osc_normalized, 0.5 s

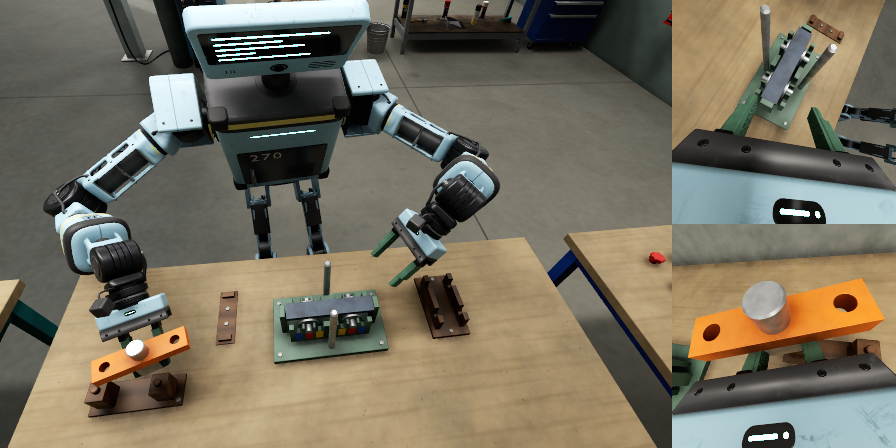R 640 -334 132, 79 16 -59, 20 -98 0, 38. L 569 157 197, 10 -63 -77, -99 -16 0, 71. Base. Camera 919 -72 797, -62 19 -76, 25 97 4

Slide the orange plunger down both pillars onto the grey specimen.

[-0.098, 0.490, 0.088, 0.008, -0.010, 0.557, 0.49, -0.110, 0.463, 0.146, -0.009, 0.006, 0.340, -0.45, 0.000, 0.000, 0.000]
